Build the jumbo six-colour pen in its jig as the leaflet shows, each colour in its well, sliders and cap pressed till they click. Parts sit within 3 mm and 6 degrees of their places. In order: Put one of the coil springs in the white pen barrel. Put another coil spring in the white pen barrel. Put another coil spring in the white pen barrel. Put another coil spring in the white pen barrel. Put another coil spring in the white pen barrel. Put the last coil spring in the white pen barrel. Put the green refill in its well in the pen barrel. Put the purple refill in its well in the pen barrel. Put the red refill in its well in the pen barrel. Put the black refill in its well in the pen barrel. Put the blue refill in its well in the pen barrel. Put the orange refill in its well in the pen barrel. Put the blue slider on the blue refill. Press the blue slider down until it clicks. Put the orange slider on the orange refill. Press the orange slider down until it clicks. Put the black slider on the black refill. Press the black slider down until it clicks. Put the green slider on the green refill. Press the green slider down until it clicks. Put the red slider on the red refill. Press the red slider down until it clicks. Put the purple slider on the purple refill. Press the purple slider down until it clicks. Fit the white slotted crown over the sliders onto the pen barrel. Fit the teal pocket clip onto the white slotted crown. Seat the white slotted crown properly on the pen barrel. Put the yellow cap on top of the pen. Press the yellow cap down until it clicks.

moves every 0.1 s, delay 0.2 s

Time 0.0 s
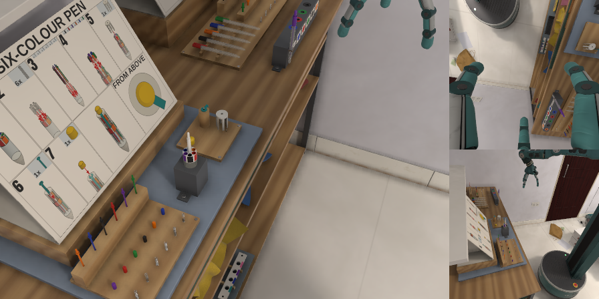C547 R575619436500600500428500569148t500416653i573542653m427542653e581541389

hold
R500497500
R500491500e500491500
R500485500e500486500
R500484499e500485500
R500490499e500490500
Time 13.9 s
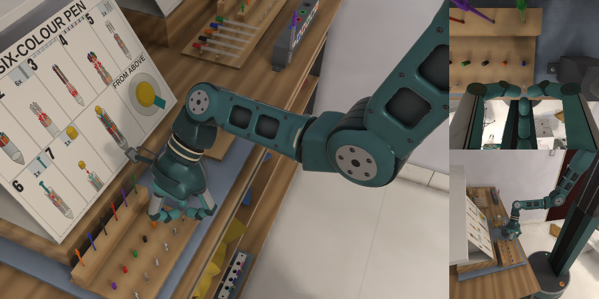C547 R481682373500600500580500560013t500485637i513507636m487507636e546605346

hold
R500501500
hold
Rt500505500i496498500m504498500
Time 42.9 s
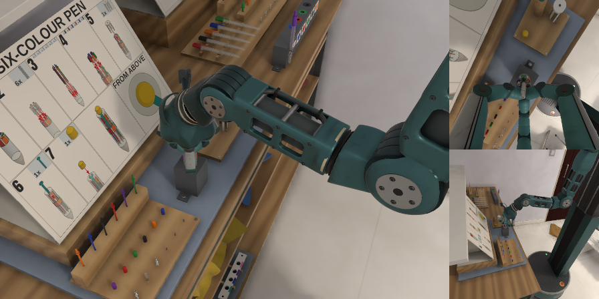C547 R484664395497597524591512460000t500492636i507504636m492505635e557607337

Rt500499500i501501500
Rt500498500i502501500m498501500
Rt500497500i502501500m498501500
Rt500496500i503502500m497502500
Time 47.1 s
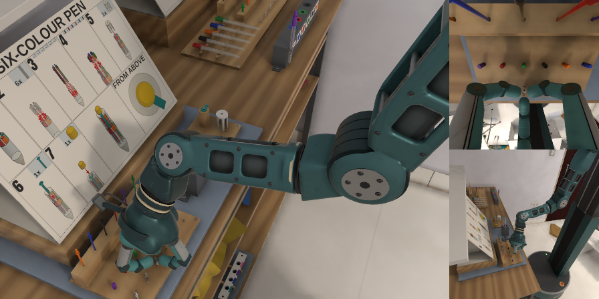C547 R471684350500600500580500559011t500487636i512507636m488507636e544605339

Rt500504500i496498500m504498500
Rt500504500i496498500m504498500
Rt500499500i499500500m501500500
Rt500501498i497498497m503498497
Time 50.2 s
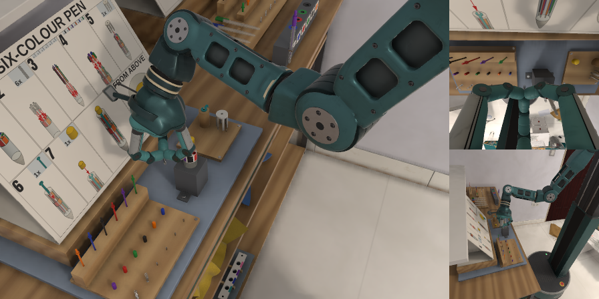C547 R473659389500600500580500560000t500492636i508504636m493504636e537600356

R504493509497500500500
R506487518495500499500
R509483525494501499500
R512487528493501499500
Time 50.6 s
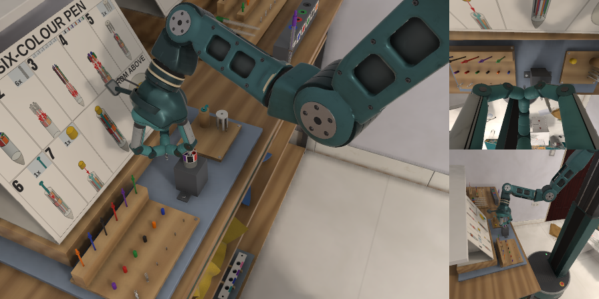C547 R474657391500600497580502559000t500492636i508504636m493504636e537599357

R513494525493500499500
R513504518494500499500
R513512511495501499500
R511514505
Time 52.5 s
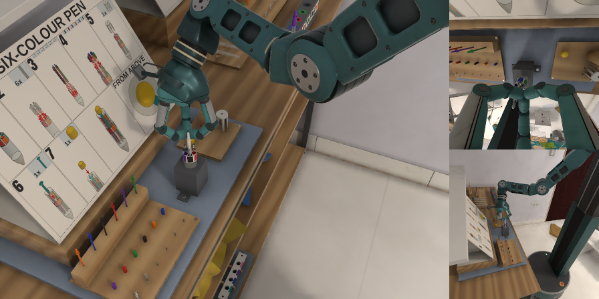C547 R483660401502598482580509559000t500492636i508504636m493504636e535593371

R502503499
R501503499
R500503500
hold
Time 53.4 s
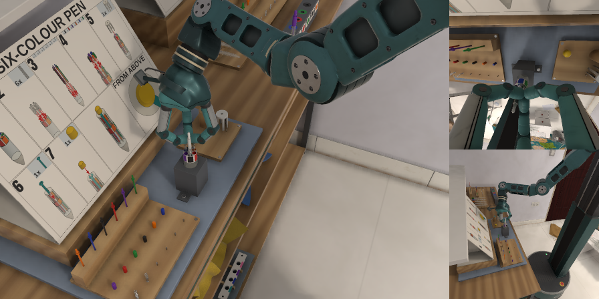C547 R483662401502598482580509559000t500492636i508504636m493504636e535593370

Rt500496500i503502500m497502500
Rt500494500i505503500m495503500
hold
hold
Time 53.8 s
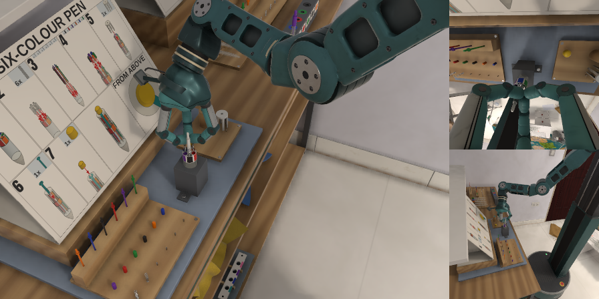C547 R483662401502598482580509559003t500490636i509505636m492505636e535593370

Rm498501501
R500498501
R500494504
R499487505501500500500
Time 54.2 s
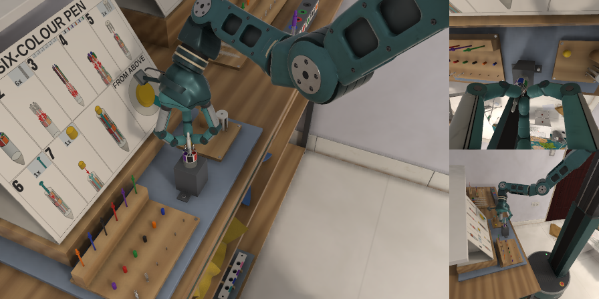C547 R483662401502598482580509559013t500485637i513507636m488507636e535593370

R499479503
R498478497502500500500
R496481491502500500500
R494490480502500500500
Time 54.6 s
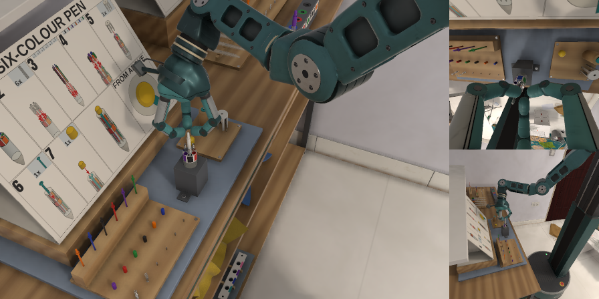C547 R483657403502598483580508559013t500485637i513507636m487507637e535593370

R491500470503500500500
R488510462503500500500
R487517456503500501500
R488523454503500501500
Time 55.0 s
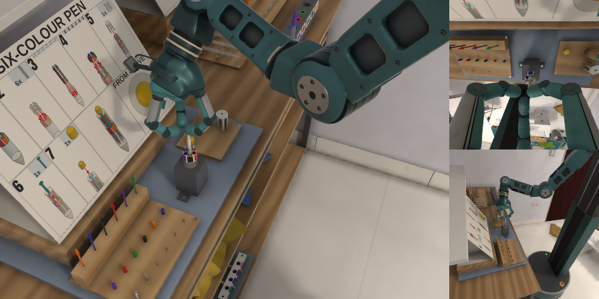C547 R480653393502599488580506559013t500485637i513507636m487507637e537599360

R489526454503500501500
R489526456503500501500
R489527456503500501500
R489527455503500500500
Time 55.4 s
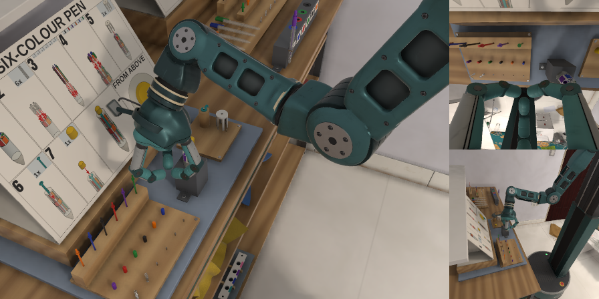C547 R475661376501600492580504560013t500485637i513507636m487507637e541603350

R489527455503500501500
R490525458503500501500
R491523461503500501500
R492518469
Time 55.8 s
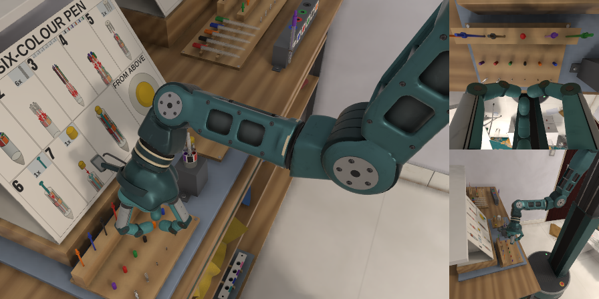C547 R471674354501600497580501560013t500485637i513507636m487507637e544605340

R495512479501501501500
R497506489
hold
R500500500
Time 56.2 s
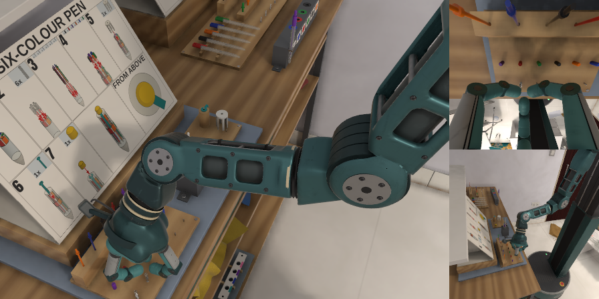C547 R468681343500600500580500559013t500485637i513507636m487507637e544605337

hold
hold
R500503500
R500506500
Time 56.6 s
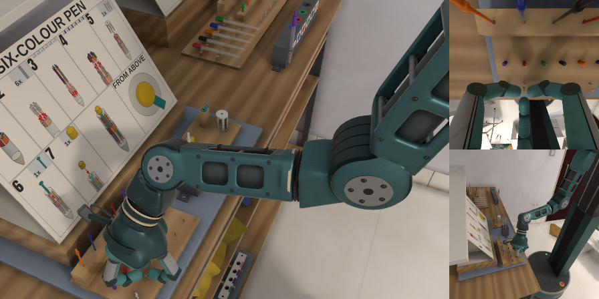C547 R468681342500600500581500559013t500485637i513507636m487507637e544605337

R500507500
R499506500
R500504500
hold
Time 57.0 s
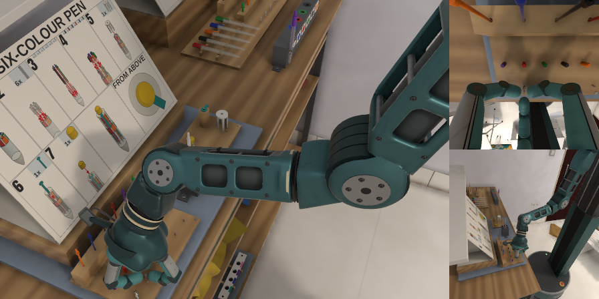C547 R468684342500600500581500559013t500485637i513507636m487507637e543605337

hold
Rt500503500i498499500m503499500
Rt500505500i496498500m504497500
Rt500505500
Rt500505500i496497500m505497500
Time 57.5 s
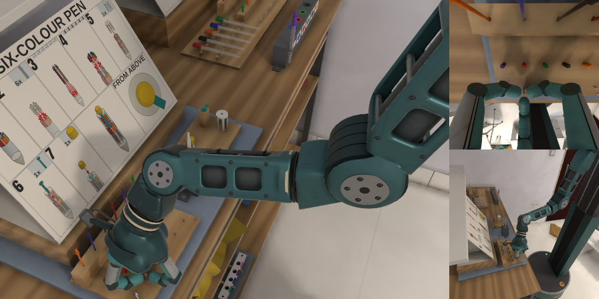C547 R468684342500600500581500559011t500487637i512507636m488507637e543605337

Rt500505500i496497500m505497500
Rt500505500i496497500
Rt500501498i498499497m502499497
Rt500502496i495497495m505497494
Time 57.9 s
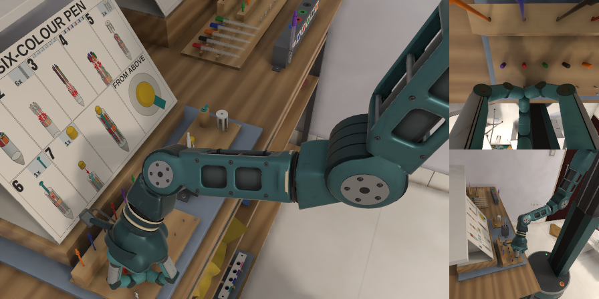C547 R468684342500600500581500559001t500492637i508505637m492504638e543605337

Rt500503496i494497494m506496494
Ri495497496
hold
hold
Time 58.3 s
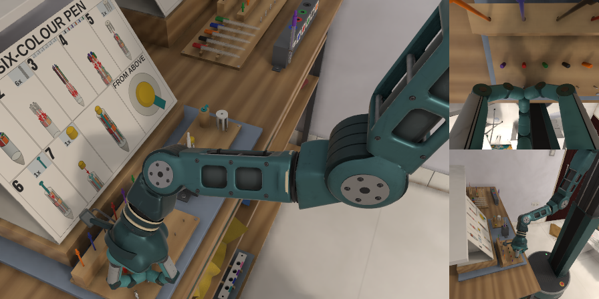C547 R468684342500600500581500559001t500492636i508504636m492504636e543605337

R500499500
R500496500
R500491500
R500485500
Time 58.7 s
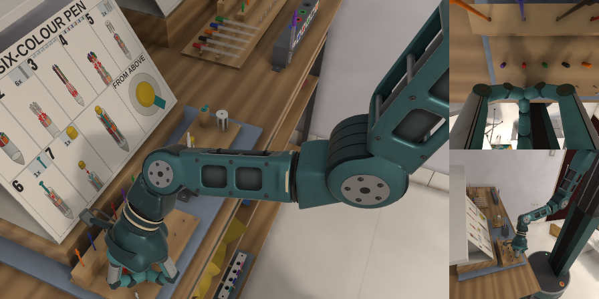C547 R468684342500600500581500559000t500492636i507504636m492504636e543605337

R500481502
R501481510
R502482519
R504483531
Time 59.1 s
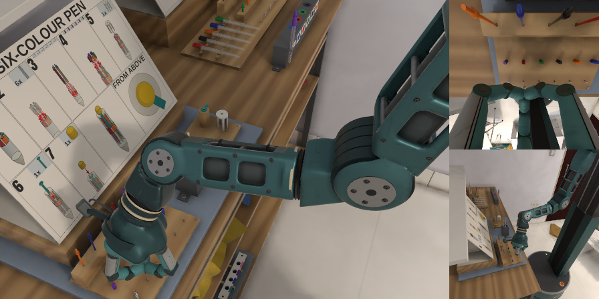C547 R468676344500600500581500559000t500492636i507504636m492504636e545606337

R505483542
R505483547
R505483548
R506484548
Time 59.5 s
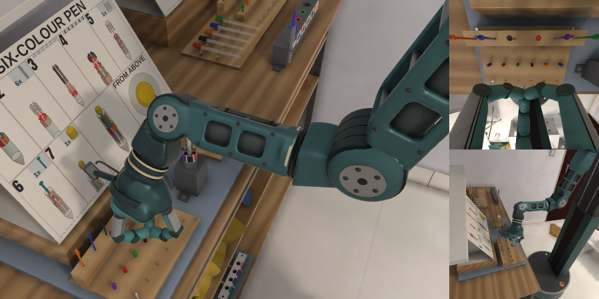C547 R469670357499600500581500559000t500492636i507504636m492504636e544605340

R506484548
R506485544
R505487538
R504491527
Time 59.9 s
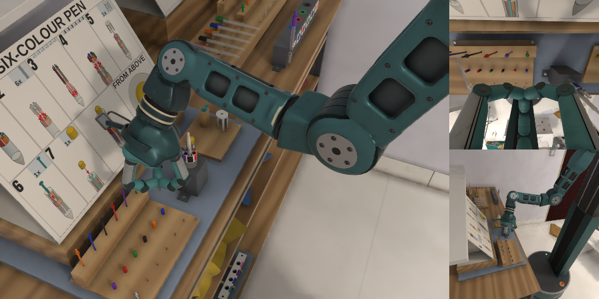C547 R472663378499600500581501559000t500492636i507504636m492504636e540603349

R502495517
R501498507
hold
hold
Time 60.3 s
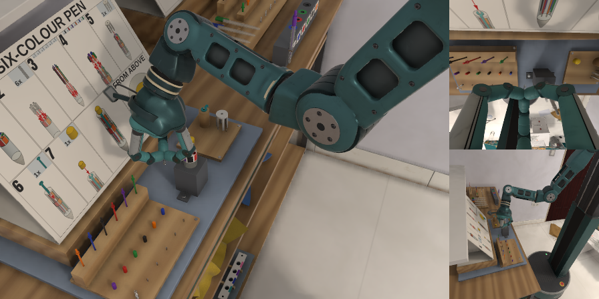C547 R473659389500600500580500559000t500492636i507504636m492504636e537600356

hold
hold
R502500503501500498500
R505499505503499496500
R509498509505499493500
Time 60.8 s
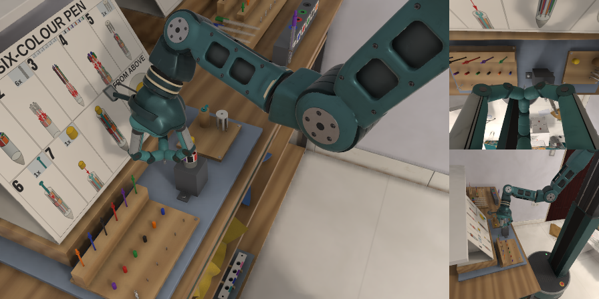C547 R473659389500600500581500559000t500492636i507504636m492504636e537600356

R512498511506500491500
R511498510505500492500
R508499507503500494500
R504499503502500497500
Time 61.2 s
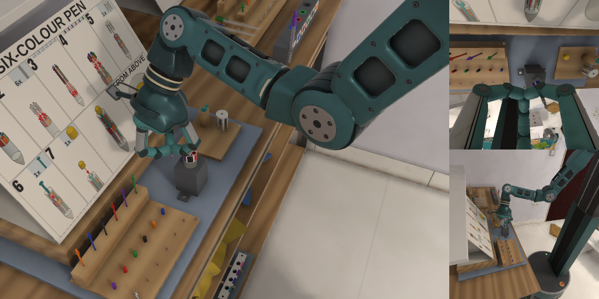C547 R477659393511599508579487559000t500492636i507504636m492504636e535599356

hold
R500500500
hold
hold
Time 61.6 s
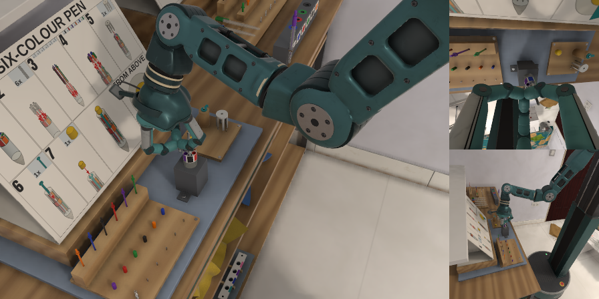C547 R479658394514598510579483559000t500492636i507504636m492504636e535599356

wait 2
R501502501
R502503503
R503504504
R503503504
R503503502
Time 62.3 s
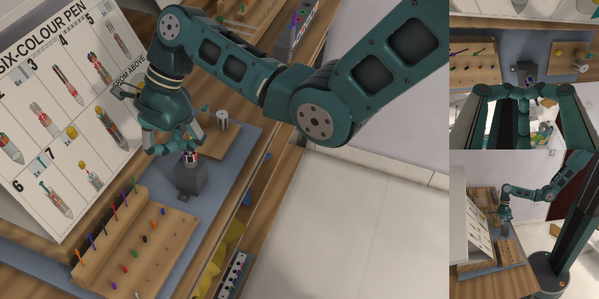C547 R479659395514598510579483559000t500492636i507504636m492504636e535599357

R503503500500500499500
R503503499
R502503500
R501504500
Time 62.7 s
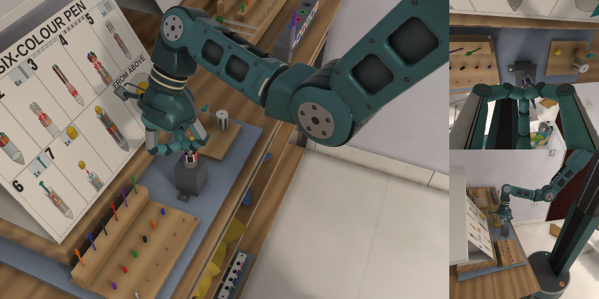C547 R481661396515598510579482559000t500492636i507504636m492504636e536599357

R500503500
R500502500
hold
hold
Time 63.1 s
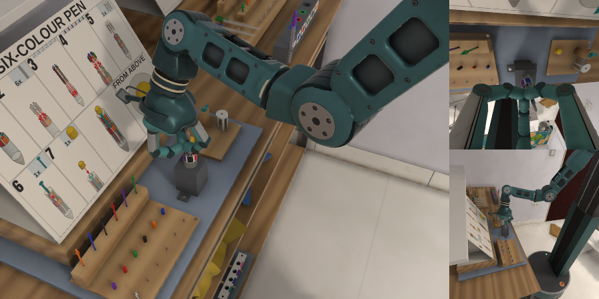C547 R481662396515598510579482559000t500492636i507504636m492504636e536599357

hold
Rt500502499i498499499m503498498
Rt500500499i499500500m501500500
Rt500497500i503502500m498501500
Rt500493500i505503500m495503500
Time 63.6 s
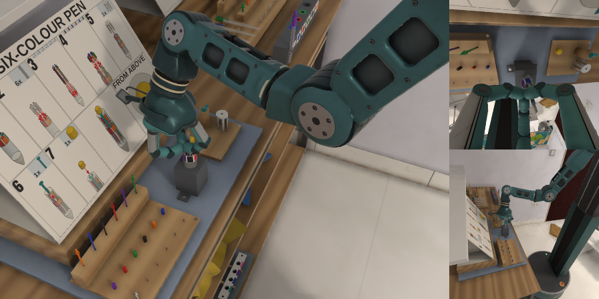C547 R481662396515598510579482559000t500492636i507504636m492504636e536599357

hold
Ri503502501
hold
hold
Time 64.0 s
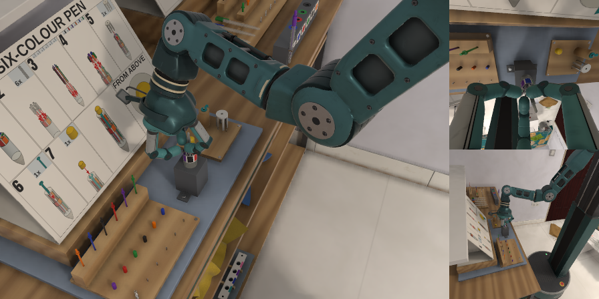C547 R481662396515598510579482559011t500486636i512507636m488507636e536599357

R499498499
R497495497
R494496490500500501500
R493503480
